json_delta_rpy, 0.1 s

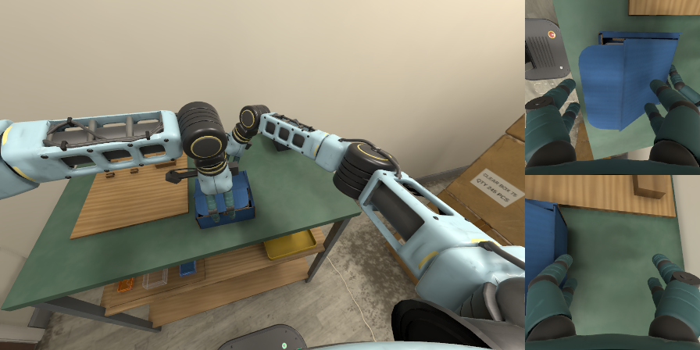R 654 -9 62, 25 53 -81, 96 -5 26, 103, tips 19 -60 132, 19 59 131, -19 60 131, -19 -60 131. L 442 3 133, 19 -1 -98, 98 -3 19, 95, tips 19 56 131, 19 -56 132, -19 -55 131, -19 55 131. Base. Head -15 47. Camera 132 -21 521, 66 -18 -73, -26 -97 0

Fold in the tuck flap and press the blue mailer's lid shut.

{"right": {"grip": 0.93}, "left": {"position": {"x": 1.0, "y": 0.0, "z": -0.7}, "rotation": {"roll": 0.3, "pitch": 2.2, "yaw": -0.1}, "grip": 0.87}}
